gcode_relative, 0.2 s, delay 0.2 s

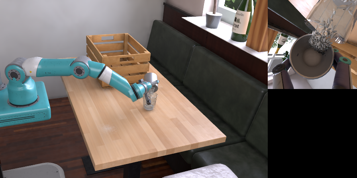R 693 -90 897, 69 69 -24, -68 49 -54, 68, tips 0 -43 122, 10 39 123, -10 40 123. Camera 76 -1326 1600, 34 81 -47, 93 -36 6

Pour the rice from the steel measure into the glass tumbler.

G91 G1 X-0.8 Y-2.9 Z0.0 A2.9 B0.3 C-0.7 S53.2
